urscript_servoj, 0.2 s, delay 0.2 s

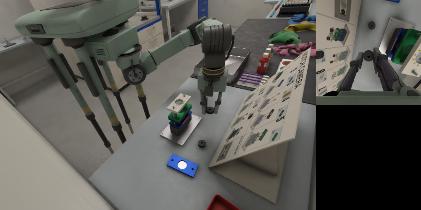R joints -48 106 70 114 67 101 13, 625 -89 125, 0 0 -100, -99 -11 0, 26. Torso joints 612. Base. Camera 722 -529 532, -46 62 -64, 86 48 -16
servoj([-0.8386, 1.8490, 1.2266, 1.9909, 1.1693, 1.7569, 0.2214])
rq_move(199)
set_torso([0.612])
set_base([0.000, 0.000, 0.0000])

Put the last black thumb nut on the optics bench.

servoj([-0.8403, 1.7362, 1.3803, 2.0653, 1.3354, 1.6542, 0.4589])
rq_move(209)
set_base([0.000, 0.000, -0.0001])
